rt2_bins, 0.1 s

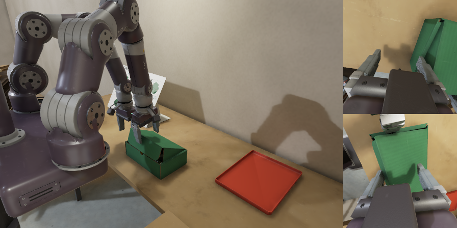R 399 -3 927, 16 9 -98, 99 2 16, 85. L 400 147 881, 1 -3 -100, 4 -100 3, 94. Base. Camera -101 -657 1396, 63 65 -41, 72 -69 2

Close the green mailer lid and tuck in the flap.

0 127 128 128 128 128 128 24 128 128 128 128 128 128 0 128 128 128
